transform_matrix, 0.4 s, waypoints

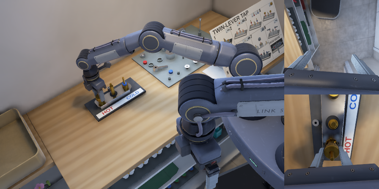R 582 -536 69, 0 0 -100, -38 93 0, 38. L 427 127 382, 0 0 -100, 0 100 0, 110. Base. Camera 591 428 974, -15 -69 -71, -93 35 -14
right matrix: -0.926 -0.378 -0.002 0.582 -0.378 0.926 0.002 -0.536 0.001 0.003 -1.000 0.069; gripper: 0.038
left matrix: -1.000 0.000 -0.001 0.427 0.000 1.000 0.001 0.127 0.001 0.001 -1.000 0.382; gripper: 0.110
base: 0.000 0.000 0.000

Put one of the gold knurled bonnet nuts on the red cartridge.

right matrix: -0.926 -0.377 0.001 0.581 -0.377 0.926 0.000 -0.535 -0.001 -0.001 -1.000 0.067; gripper: 0.028
